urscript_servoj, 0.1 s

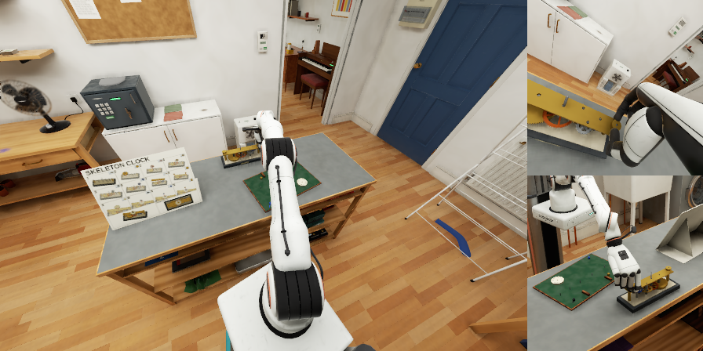R joints 26 61 48 -5 40 -18, 847 -354 84, 0 0 -100, 93 -37 0, 7, tips 22 46 154, 26 85 156, 9 64 89, -14 60 80, -31 60 73. Torso joints 535. Camera 13 113 783, 60 -36 -72, -52 -86 0
servoj([0.4610, 1.0640, 0.8353, -0.0859, 0.6957, -0.3214])
rq_move(241)
set_thumb([0.022, 0.046, 0.154])
set_index([0.026, 0.085, 0.156])
set_middle([0.009, 0.064, 0.089])
set_ring([-0.014, 0.060, 0.080])
set_little([-0.031, 0.060, 0.073])
set_torso([0.535])

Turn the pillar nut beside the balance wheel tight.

servoj([0.4287, 1.0381, 0.8804, -0.3076, 0.6692, 0.0357])
rq_move(255)
set_thumb([0.027, 0.067, 0.144])
set_index([0.029, 0.064, 0.145])
set_ring([-0.014, 0.060, 0.079])
